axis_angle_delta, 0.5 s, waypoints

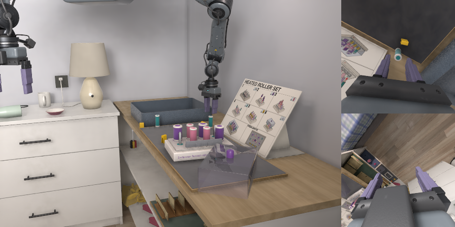R 532 -56 332, 0 0 -100, 0 -100 0, 94. L -263 465 104, 0 0 -100, -64 -77 0, 43. Base. Camera 1366 611 484, -95 -21 -24, -21 98 -1

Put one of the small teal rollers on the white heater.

right position: 0.0 0.0 0.0
left position: 0.0 0.1 -3.9; rotation: 0.97 -0.08 0.24 0.3; gripper: 0.2
base: 0.0 0.0 0.0
